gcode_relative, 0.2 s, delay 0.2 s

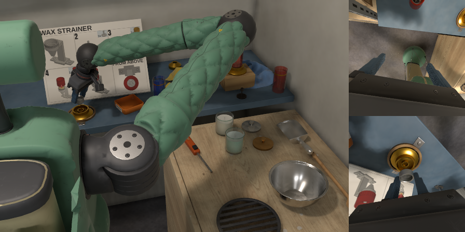R 677 -35 80, 25 36 -90, -82 57 0, 37. L 459 280 301, 0 0 -100, 0 -100 0, 110. Base. Camera -597 -292 829, 82 -7 -56, -10 -99 -4

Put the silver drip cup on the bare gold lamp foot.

T1 G91 G1 X0.1 Y-0.3 Z-0.3 A0.0 B0.0 C0.0 S26.9
